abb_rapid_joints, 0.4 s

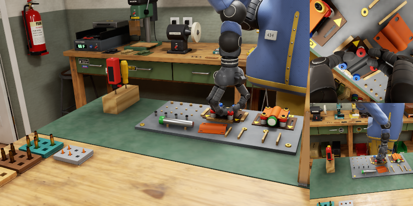R joints 131 6 -130 123 -40 18 -140, 575 53 42, 0 0 -100, 94 -34 0, 32, tips 0 -29 159, 15 26 160, -15 26 160. Torso joints 634. Camera 1516 794 515, -59 -74 -34, -77 64 -6
MoveAbsJ [131.5,5.7,-130.4,122.9,-40.4,18.3,-140.1], vmax, fine, tool0;
g_MoveTo 32.4;
Set_thumb [0.0,-28.7,159.0];
Set_index [15.2,26.5,159.9];
Set_middle [-15.2,25.8,159.9];
Set_torso [634.2];

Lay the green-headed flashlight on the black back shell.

MoveAbsJ [131.9,8.1,-129.4,121.3,-42.9,20.8,-133.2], vmax, fine, tool0;
g_MoveTo 32.9;
Set_thumb [0.0,-28.6,159.1];
Set_index [15.2,26.6,159.8];
Set_middle [-15.2,26.6,159.8];
